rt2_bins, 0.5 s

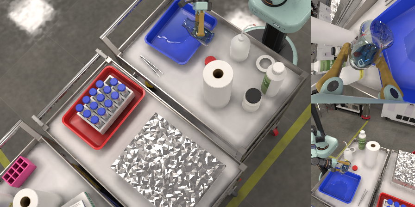R 404 -131 927, 67 49 -56, -29 -53 -80, 66. Camera 977 393 2311, -15 -31 -94, -66 74 -14

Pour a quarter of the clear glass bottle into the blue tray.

0 184 146 135 69 97 147 111
